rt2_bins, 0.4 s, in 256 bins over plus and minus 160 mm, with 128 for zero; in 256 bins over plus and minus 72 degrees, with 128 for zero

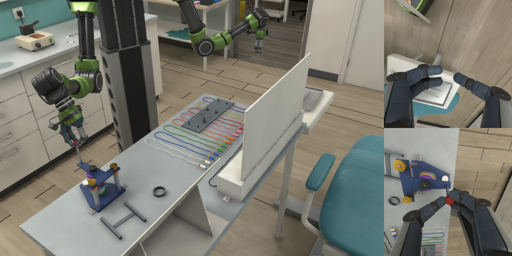R 483 -466 217, -8 -3 -100, -86 -51 9, 5, tips 0 -11 144, 12 10 146, -12 10 146. L 163 709 181, 0 0 -100, -60 80 -1, 17, tips 0 18 130, 12 -17 131, -12 -16 130. Base. Camera 1532 -634 909, -71 44 -55, 55 84 -3

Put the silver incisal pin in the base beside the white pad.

0 127 128 118 128 128 128 255 128 128 128 128 128 128 128 127 128 128 128 128 128 128 128 220 128 128 128 128 128 128 128 128 128 128 128 128
